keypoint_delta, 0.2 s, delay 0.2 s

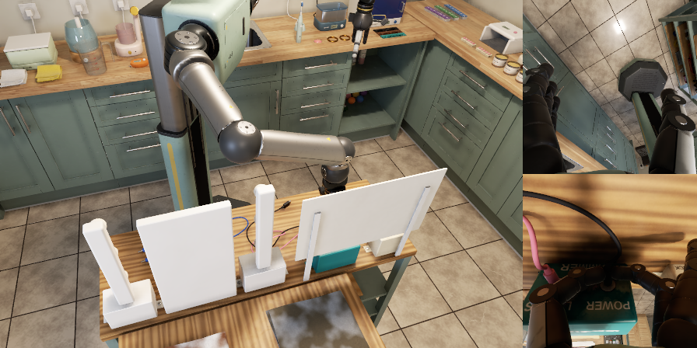R 240 961 725, 11 97 -23, 92 -1 40, 5, tips 0 -14 128, 23 93 137, 0 8 129, -23 93 137. L 399 718 1490, 0 100 0, -30 0 -95, 126, tips 0 76 145, 23 -74 147, 0 -74 147, -23 -74 147. Base. Camera 994, 1 70 72, 100 -1 0

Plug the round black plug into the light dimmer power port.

R501499499505499501496499498t500515491i500488507m500478484r500492505 L500500500 B500500500
